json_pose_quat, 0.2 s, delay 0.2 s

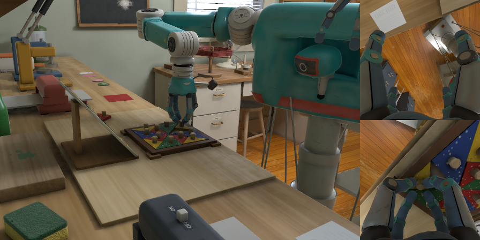R 296 -331 50, -1 0 -100, 91 -42 -1, 20, tips 0 -17 123, 16 0 122, 0 17 123, -17 0 122. L 413 127 316, 0 0 -100, 0 -100 0, 126, tips 0 73 123, 73 0 123, 0 -73 123, -73 0 123. Base. Camera 1102 227 368, -78 -54 -31, -58 81 3
{"right": {"position": [0.296, -0.331, 0.050], "rotation": [0.005, -0.842, -0.540, 0.005], "gripper": 0.020, "thumb": [0.000, -0.017, 0.123], "index": [0.016, 0.000, 0.122], "middle": [0.000, 0.017, 0.123], "ring": [-0.017, 0.000, 0.122]}, "left": {"position": [0.413, 0.127, 0.316], "rotation": [0.000, 1.000, 0.000, -0.001], "gripper": 0.126, "thumb": [0.000, 0.073, 0.123], "index": [0.073, 0.000, 0.123], "middle": [0.000, -0.073, 0.123], "ring": [-0.073, 0.000, 0.123]}, "base": [0.000, 0.000, 0.000]}

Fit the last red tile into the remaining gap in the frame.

{"right": {"position": [0.312, -0.391, 0.079], "rotation": [0.005, -0.844, -0.536, 0.006], "gripper": 0.025, "thumb": [0.000, -0.019, 0.123], "index": [0.019, 0.000, 0.123], "middle": [0.000, 0.020, 0.123], "ring": [-0.020, 0.000, 0.123]}, "left": {"position": [0.412, 0.126, 0.316]}}
